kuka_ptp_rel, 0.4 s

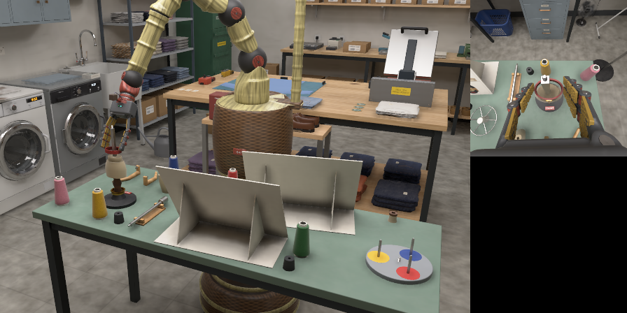R joints 48 27 27 100 88 25 52, 545 -406 243, 58 -2 -82, -4 -100 0, 67. Torso joints 371. Base. Camera 1934 559 805, -89 -30 -35, -32 95 1

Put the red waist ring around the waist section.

PTP_REL {A1 -0.04, A2 0.54, A3 0.51, A4 -0.30, A5 0.34, A6 -0.09, A7 -0.38}
GRIP(57.3)
